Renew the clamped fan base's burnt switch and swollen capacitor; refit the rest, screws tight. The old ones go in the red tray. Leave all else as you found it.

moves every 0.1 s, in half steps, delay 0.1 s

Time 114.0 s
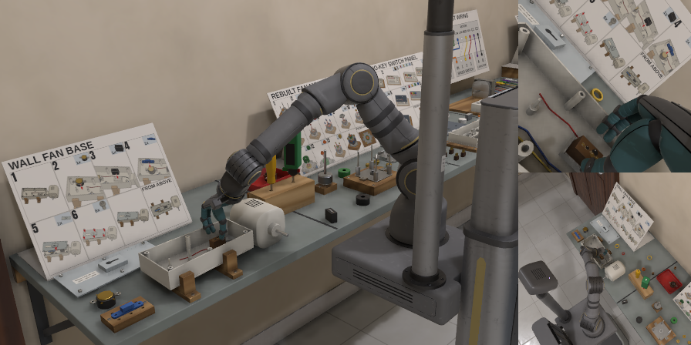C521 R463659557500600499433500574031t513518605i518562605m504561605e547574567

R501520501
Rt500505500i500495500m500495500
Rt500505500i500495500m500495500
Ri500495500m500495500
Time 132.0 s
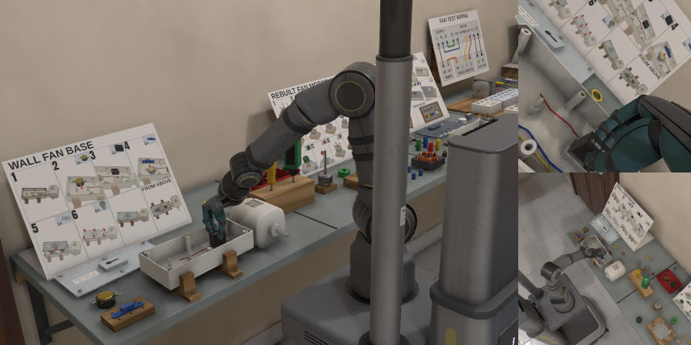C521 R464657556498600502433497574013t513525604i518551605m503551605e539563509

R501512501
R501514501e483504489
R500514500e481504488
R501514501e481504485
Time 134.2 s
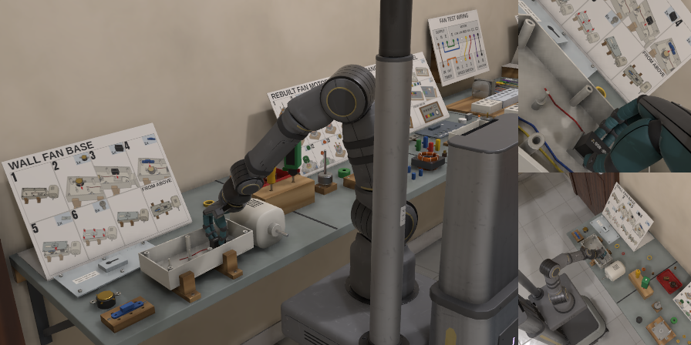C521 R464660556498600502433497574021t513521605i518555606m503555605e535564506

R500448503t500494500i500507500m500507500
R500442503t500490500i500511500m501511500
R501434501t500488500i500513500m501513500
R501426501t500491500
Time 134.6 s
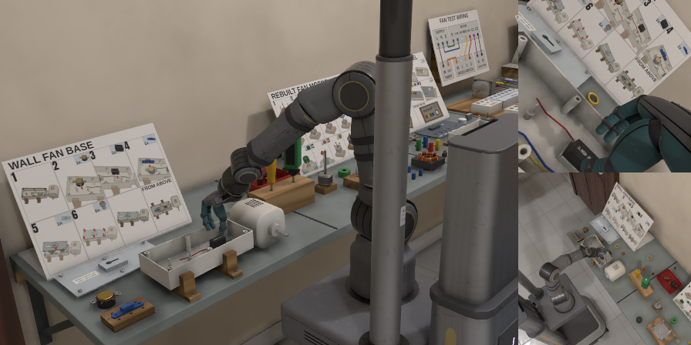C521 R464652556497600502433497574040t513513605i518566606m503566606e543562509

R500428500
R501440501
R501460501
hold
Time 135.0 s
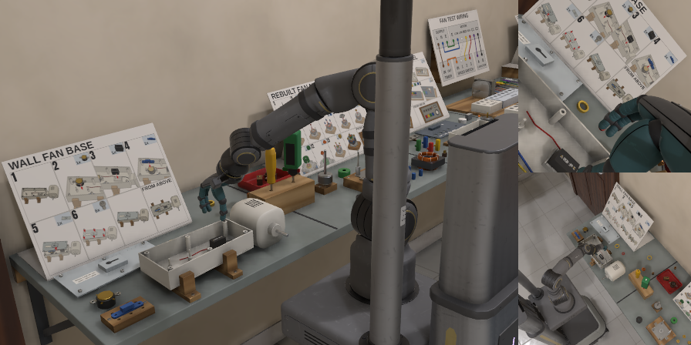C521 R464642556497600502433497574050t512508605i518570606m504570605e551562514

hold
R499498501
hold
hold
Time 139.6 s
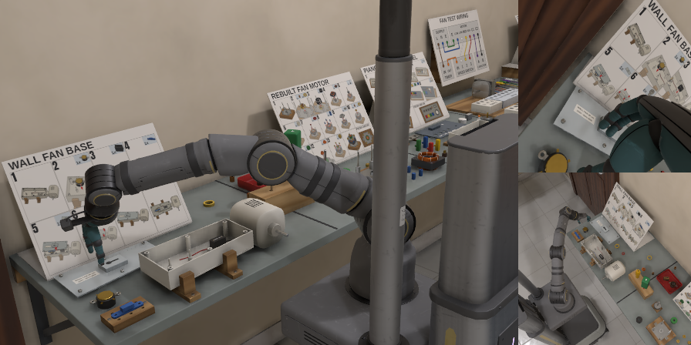C521 R404646517500600500450500587050t512508605i518570606m504570605e498591501

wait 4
R503498503
hold
hold
R501498501
hold
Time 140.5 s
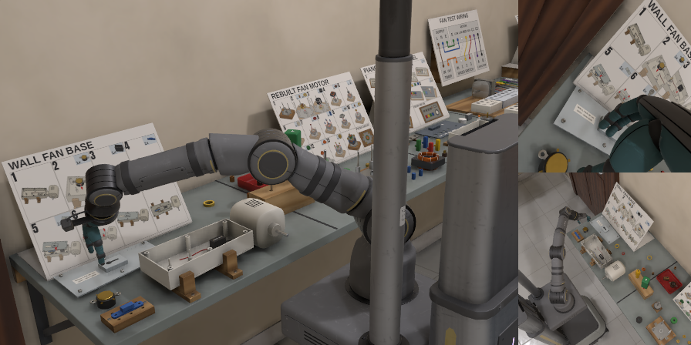C521 R404646517500600500450500587050t512508605i518570606m504570605e498591501

hold
R501522501
R503546500
R503578500
R501596499501500499500
R501600499
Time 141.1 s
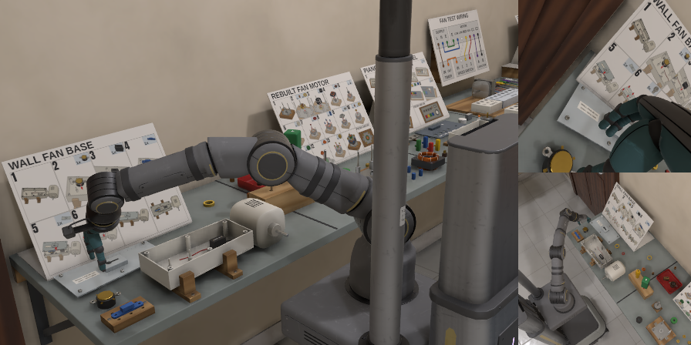C521 R405653516500600500450500587050t513508605i518570606m504570605e497592501

R501592499
R503578500
R503564500t500503500i500498500m500497500
R501544501t500506500i500496500m500495500
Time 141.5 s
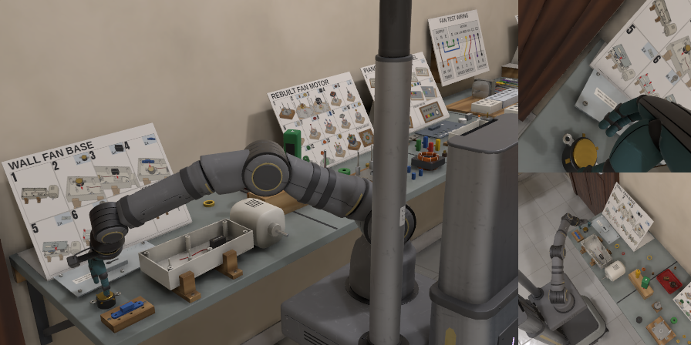C521 R405667516501600500450500587050t512508605i518570606m504570605e495597500

R501526501i500496500m500495500
R501512501t500505500i500495500m500495500
R501504501t500504500i500495500m500495500
Rt500504500i500495500m500495500
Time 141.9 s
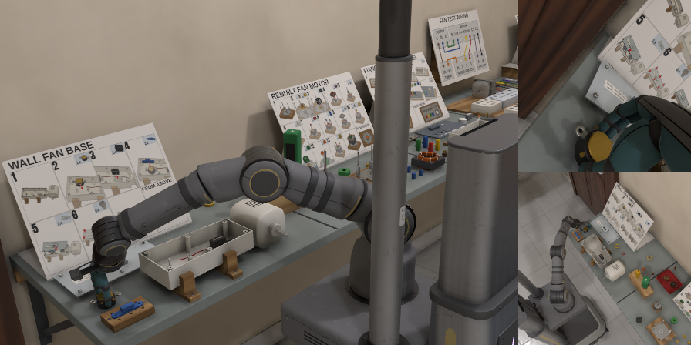C521 R405672516501600500450500587039t513514605i518566606m504565606e494598499

Rt500504500i500494500m500497500
Rt500500499i500499500m500499500
Rt500507499i500496499m500498499
Rt501513497i500492498m500495498
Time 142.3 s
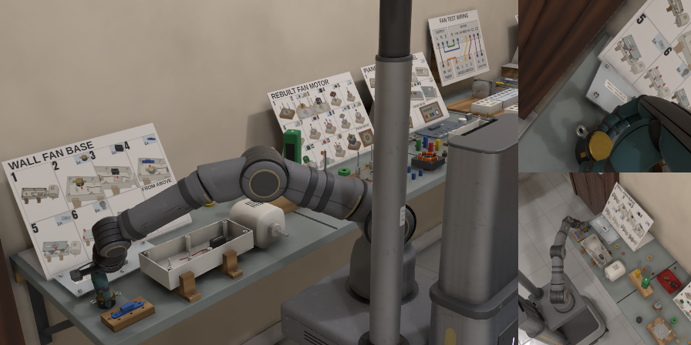C521 R405672516501600500450500587036t513514604i518562606m504563606e494598499

Rt501518496i500489497m500494498
R501488501t501512498i500493499m500496499
R501468501
R503440503
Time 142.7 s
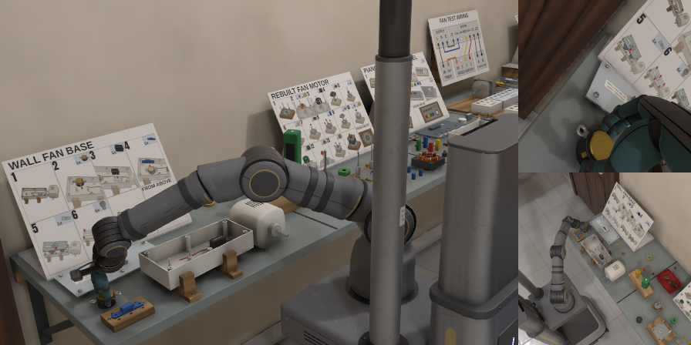C521 R405671516501600500450500587034t513516604i518562605m504562605e494598499

R506412506
R523394514500498500500
R550388529500494500500
R579402545500488500500
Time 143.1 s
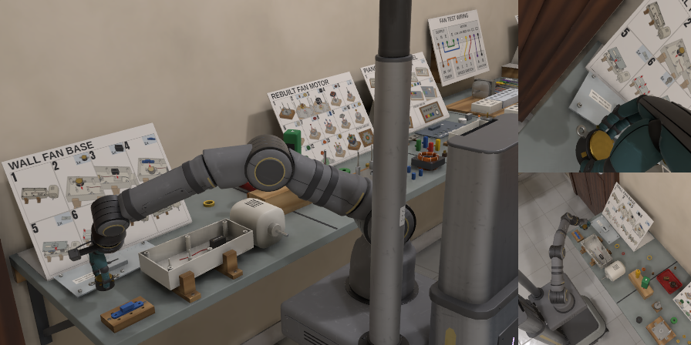C521 R407657517500600500450500586034t513515604i518562606m504562605e499590501

R603426557500484500500t501513498i499492498m500495499
R619454567500480500500t501514498i499491498
R628476572500480500500t501516497i499490498m500494499
R628490572500480500500
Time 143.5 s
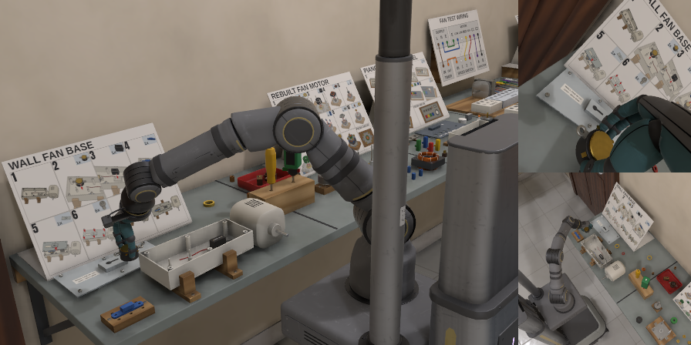C521 R424647527499600501442499581033t513516604i518561605m504562605e515573505

R625500569499480499500m500494498
R607514558499484499500
R577534543
R546552527500494497500
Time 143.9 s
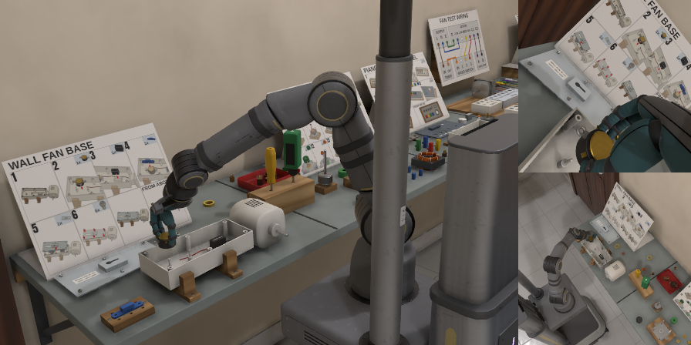C521 R441649536499600500434499575033t513516604i518561605m503562605e530566508

R522562512
R509552505t501511498i500494499m500496499
R503534503
hold
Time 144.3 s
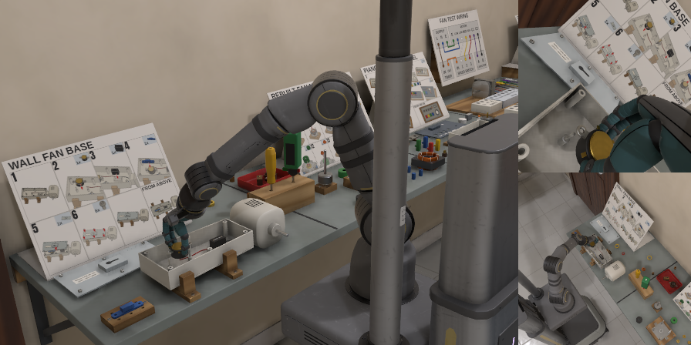C521 R444657538500600500433500574034t513515604i518561605m503562605e527567508

R501506501
hold
hold
hold
R500498500499500501500
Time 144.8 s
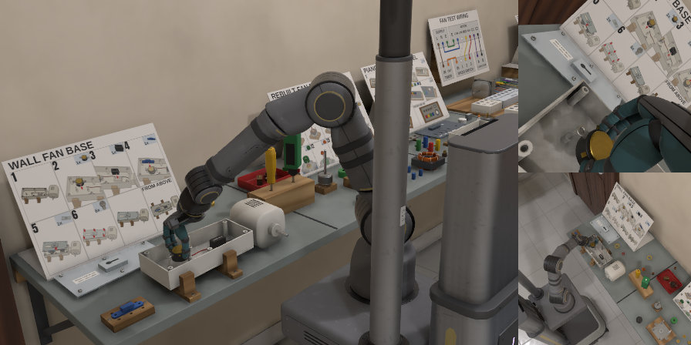C521 R444658538501600501433500574034t513515604i518561605m503562605e527567508

R500498500497502503500
R500500500
R499502501
R500508503
R500510503
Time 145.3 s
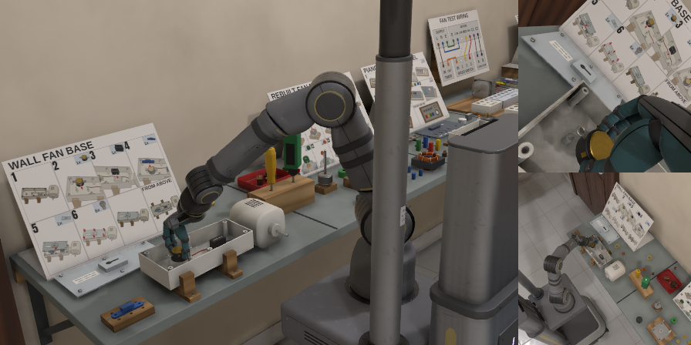C521 R443658538499600499434500575034t513515604i518561605m503562605e527567508

R501514501
R501514501
R501516501
R501516501
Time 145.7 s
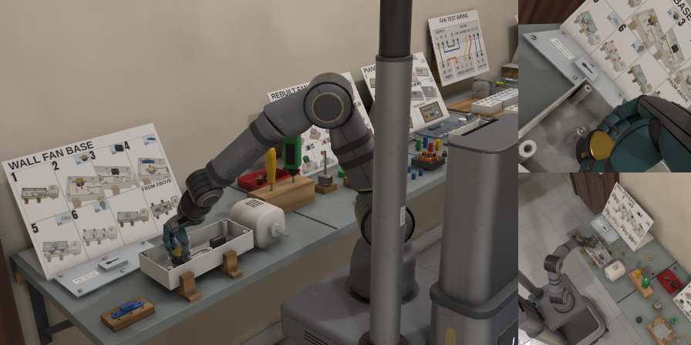C521 R443660538499600499434500575034t513515604i518562605m503562605e526567508

R501516501
R501514501
R501514501
R501514501
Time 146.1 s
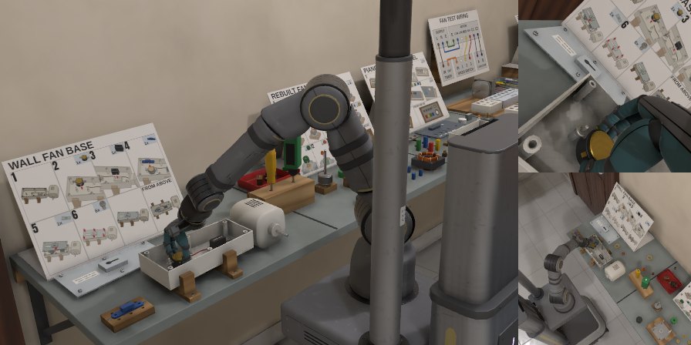C521 R443663538499600499434500575034t513515604i518562605m503562605e524568508

hold
hold
Rt500512498i499492498m501496499
R500500503t500513498i499491498m501495499
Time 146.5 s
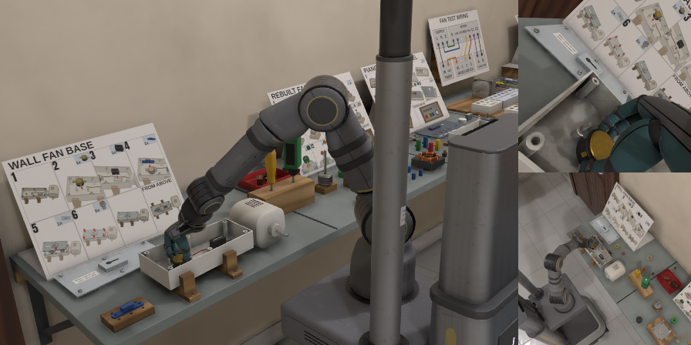C521 R443664538499600499434500575034t513516604i518562605m503562605e524568507

Rt500515497i499490498
hold
R500500500
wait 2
Rt501514497i500491498
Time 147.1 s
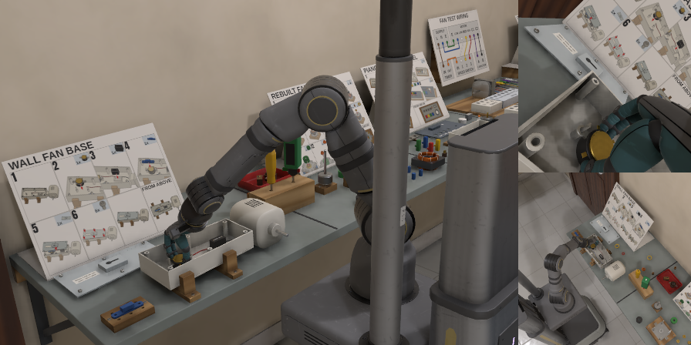C521 R443664538499600499434500575036t512514604i518563605m504563605e524568507

Rt500507499i500496499m500497499
R501502501t500499500i500501500m501500500
Rm500501500
R501500501t500498500i500501500m500502500
Rt500498500i500502500m500502500
R501492501t500497500i500503500m500503500
R500476503t500495500i500506500m500505500
R499454499t500504500i500497500m499497500
R493428490t500506500i500495500m499495500
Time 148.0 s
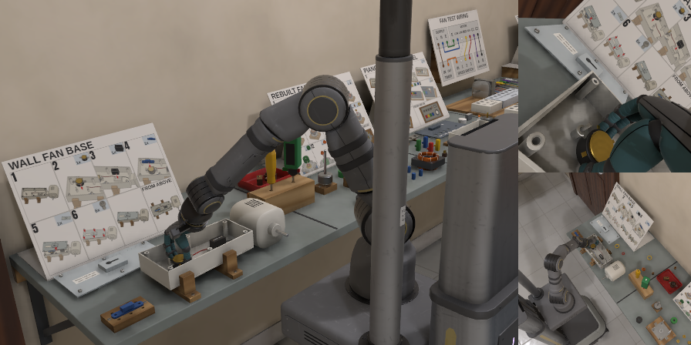C521 R443662538499600499434500575044t512511604i518567605m504567605e525568508

R481414474t500506500i500495500m500495500
R460430443t500505500i500495500m500495500
R438458411500498497500t501500500i500499500m500499500
R422486387t501505499i500496499m500498499
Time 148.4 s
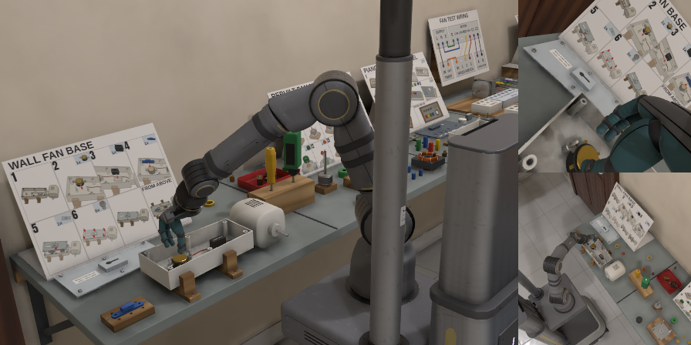C521 R440651533499600499434500575031t512517604i518561605m503561605e527566507

R417502379t500501500i500498500m500498500
R418520380500498500500t500503500i500498500
R425534387t500507498i500495499m500497499
R438544408t500501500i500499500m500499500
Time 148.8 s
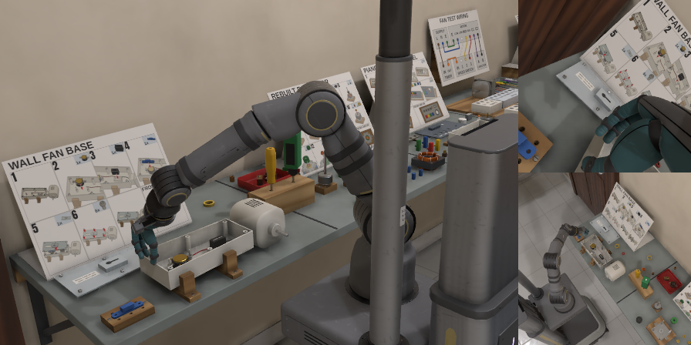C521 R427651514501600500433501574027t513519604i518558605m503559605e516572502

R453542430i500501500
R472530457
R487516479
hold
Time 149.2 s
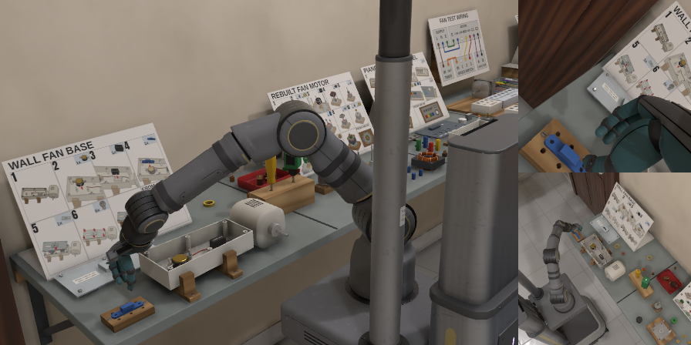C521 R420658503501600500433501574025t513521604i518558605m503558605e510578498

hold
hold
R500514503
R500528503
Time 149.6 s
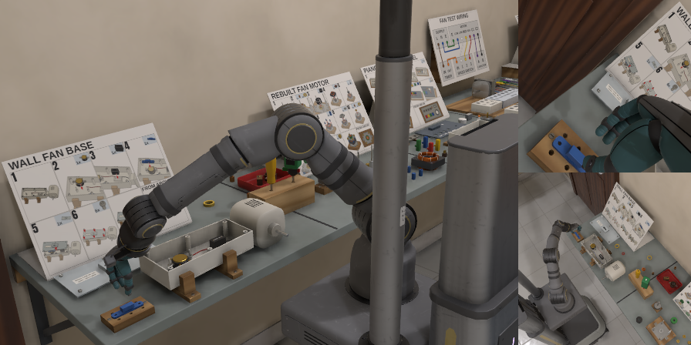C521 R420658503500600500433500574025t513520604i518559605m503558605e510578498

R500542503
R500546503
R500546503
R500540503t500502500i500498500m500497500
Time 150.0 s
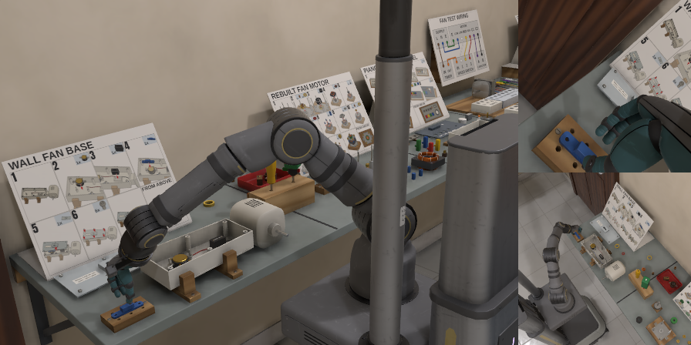C521 R419665503500600500433500574025t513520604i518559605m503558605e507580497

R501530501t500504500i500496500m500495500
R501518501501500501500m500495500
Rt500504500i500496500m500495500
Rt500503500i500496500m500495500
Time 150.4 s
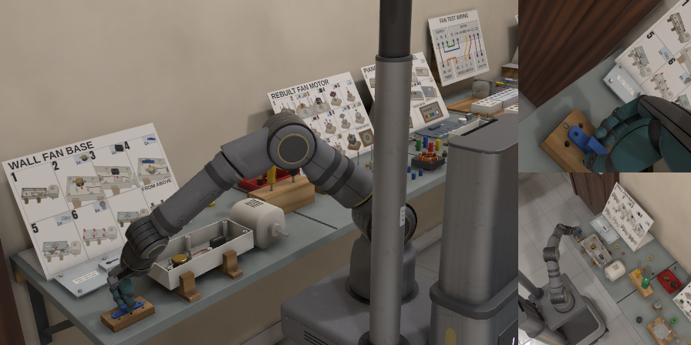C521 R419669503500600500433500574017t513524604i518555605m503553605e506582496

Rt500503500i500496500m500495500
Rt500503500i500496500m500495500
Rt500503500i500496500m500495500
Rt500502500i500495500m500497500
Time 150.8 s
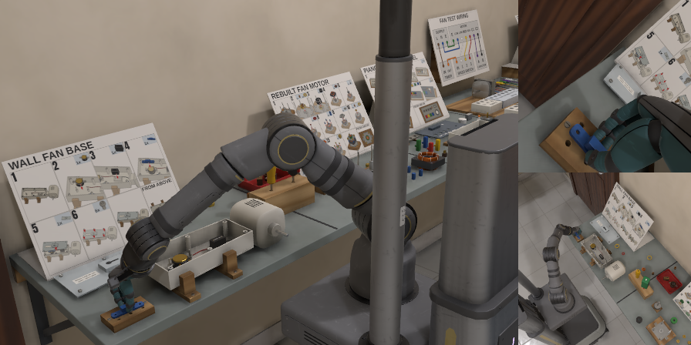C521 R419669503500600500433500574010t513527604i518550605m503548606e506582496

Rt500499500i500495500m500500499
Rt500503499i500499499m500498499
Rt500509497i500497498m500497498
Rt501514496i500495498m500495499
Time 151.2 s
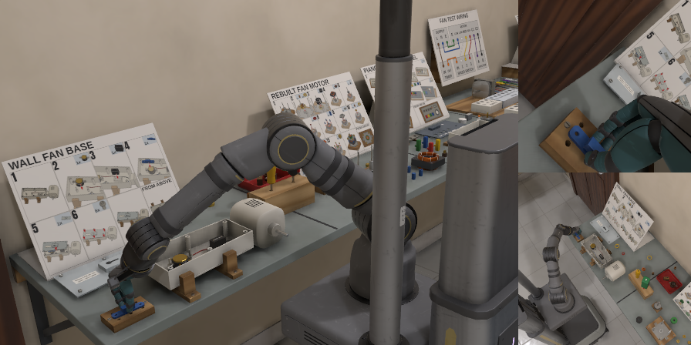C521 R419669503500600500433500574009t513526604i518548605m503547605e506582496

R500490503i500494498m500496498
R500472503m501495498
R504446507i499493497
R513420518
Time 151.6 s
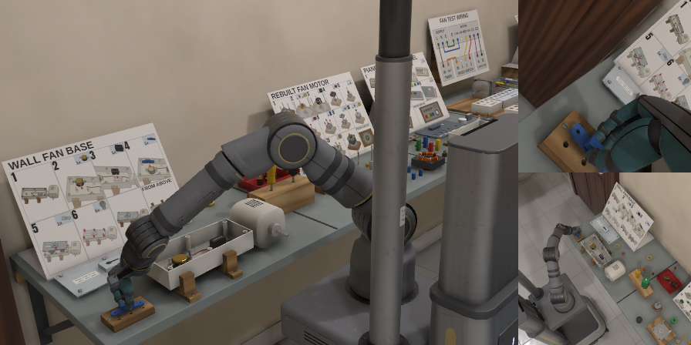C521 R419666503500600500433500574007t513528604i518549605m504547605e507581496

R526406539
R544406564
R557422588
R570446606
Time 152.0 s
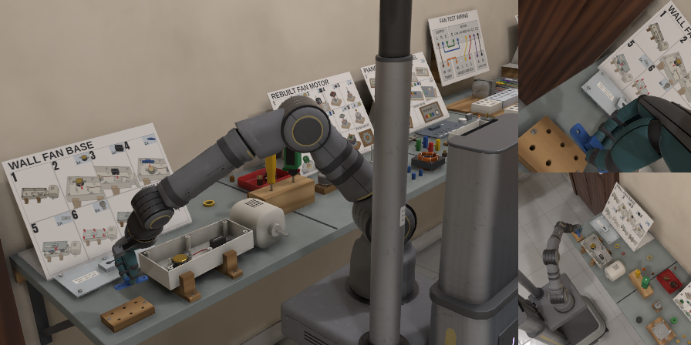C521 R425652511499600500433499574007t513528604i517548605m504547605e516573501

R578468616
R581486618
R578498613
R570512600
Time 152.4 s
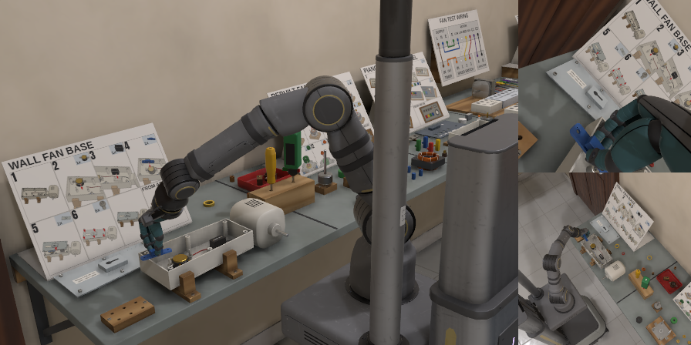C521 R436649528499600500433499574007t513528604i517548605m504547605e527567506

R554526577
R532540547
R516542524
hold
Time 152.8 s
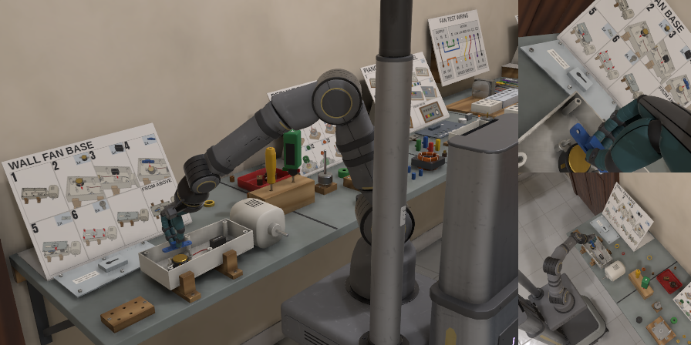C521 R443654538500600500433500574007t513528604i517548605m504547605e529566508

hold
R501504501
hold
hold
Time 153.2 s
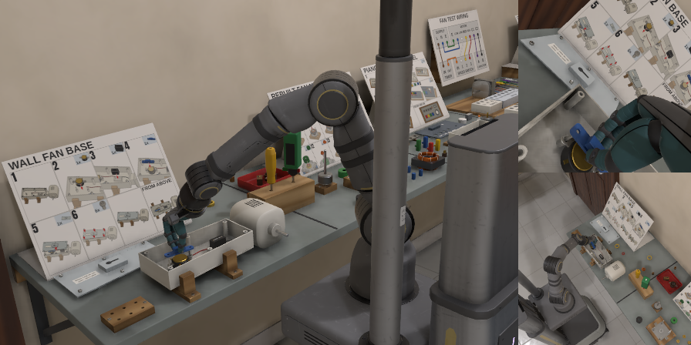C521 R443656538500600500433500574007t513528604i517548605m504547605e528566508

R500500503501494499500
R500498503503488497500
R499498501503484497500
R500498500503482497500
R500498500
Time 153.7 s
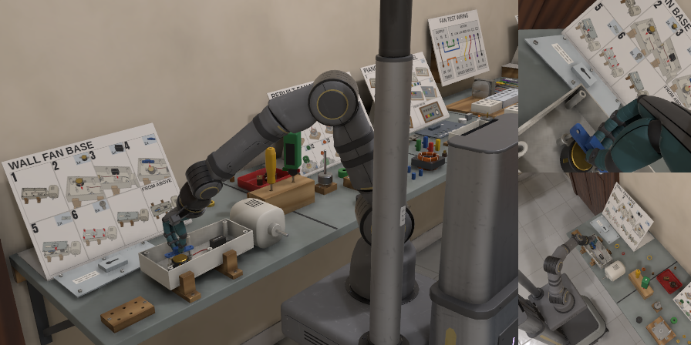C521 R443655538501600502429500570007t513528604i517548605m504547605e529566509

Ri500494498m500494497
hold
hold
hold
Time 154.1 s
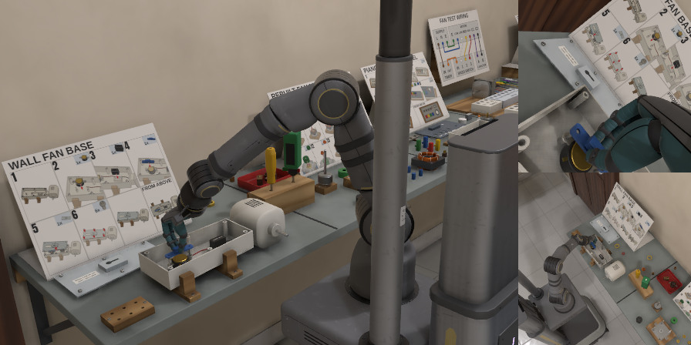C521 R443655538502600502426500567007t513528604i518548605m504547605e529566509

hold
R501500501499500499500
R501502501
R501504501
R499506501
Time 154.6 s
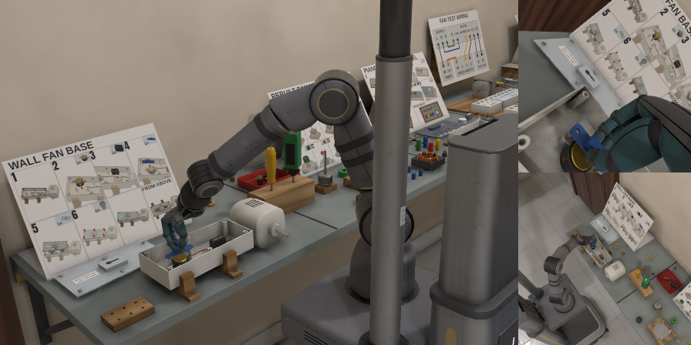C521 R443656538502600502426500567007t513528604i518548605m504547605e529566509

R499508501
R499512501
R501514501
R501516501
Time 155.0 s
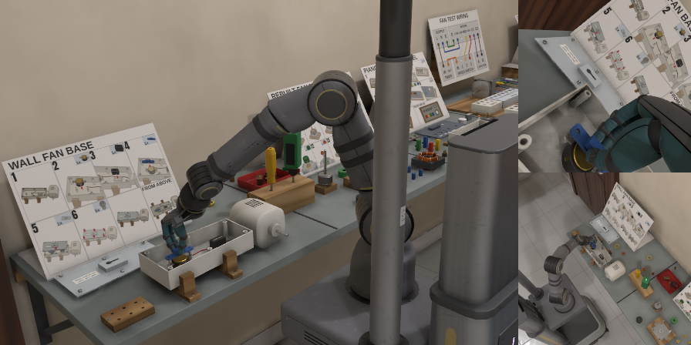C521 R443657538502600502426500567007t513528604i518548605m504547605e528566509

R501516501
R501514501
hold
R501498501
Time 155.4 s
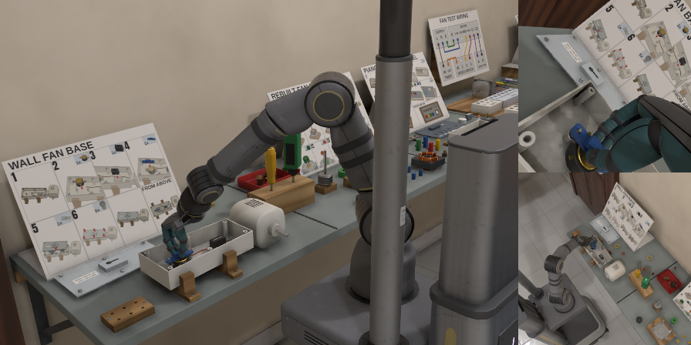C521 R443659538502600502426500567007t513528604i518548605m504547605e527567509

hold
hold
hold
hold
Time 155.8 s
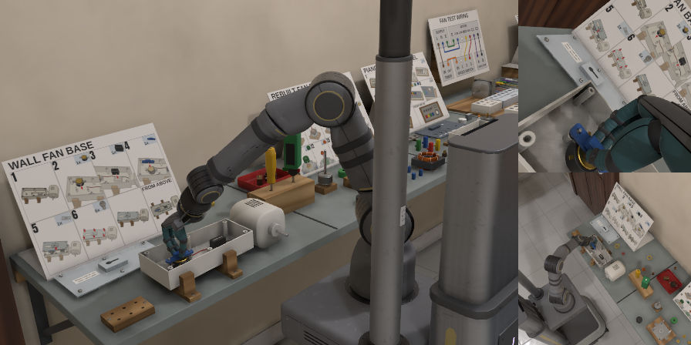C521 R443659538502600502426500567007t513528604i518548605m504547605e527567509

hold
R501502501t502515495i499492497m500492496
R501506501t502522491i499488495m500490495
R501512501t503523491i499487495
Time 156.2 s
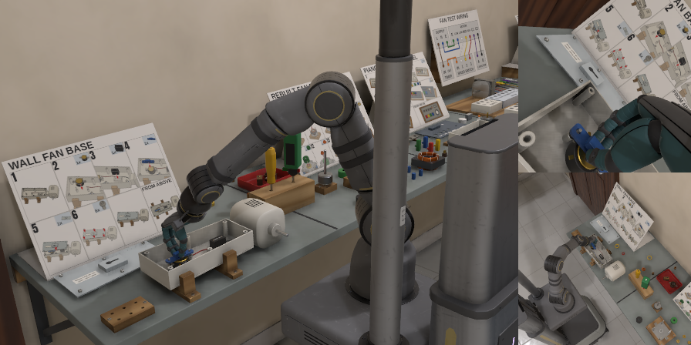C521 R443659538502600502426500567007t513528604i517548605m503547605e527567509

R503518503
R503520503
hold
hold
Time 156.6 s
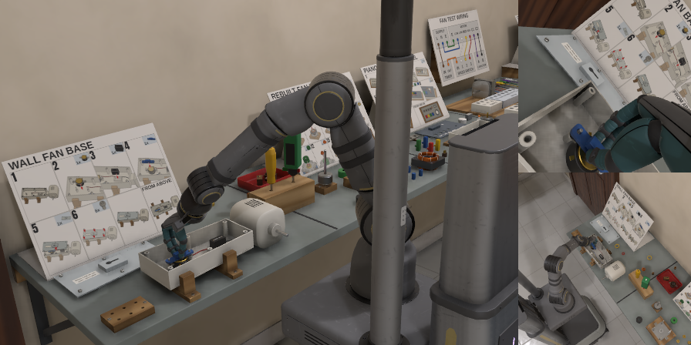C521 R443659538501600502426500567006t513528604i517547605m503547604e526567509

R504516501500500497500t502523490i500487494m501492497
hold
hold
R503508500
R503500500
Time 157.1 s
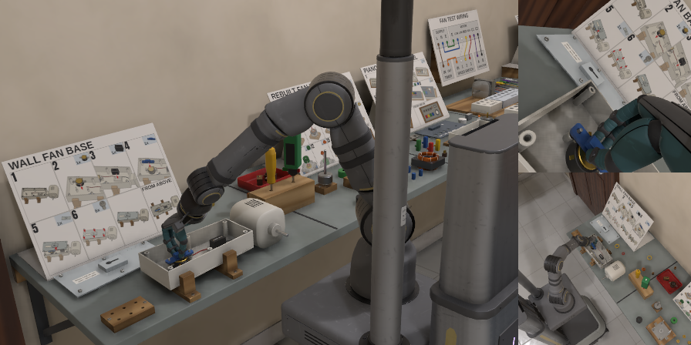C521 R443659538502600503426499567006t514528604i518547605m504547605e526567509

R503496500
R501494501
hold
hold
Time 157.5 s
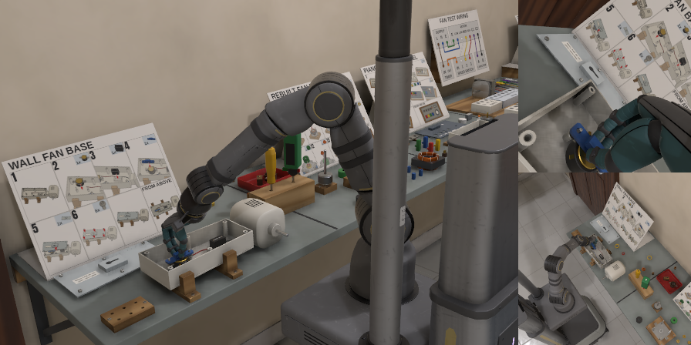C521 R443659538503600502426500567006t514529604i518548605m504547605e527567509

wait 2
R501498501t501512496i499493497m500495498
R501500501t500501500i500499500m500499500
Rt500499500i500501500m500501500
Rt500498500i500502500m500502500
R501498501i500502500m500503500
R501494501t500498500i500503500m500503500
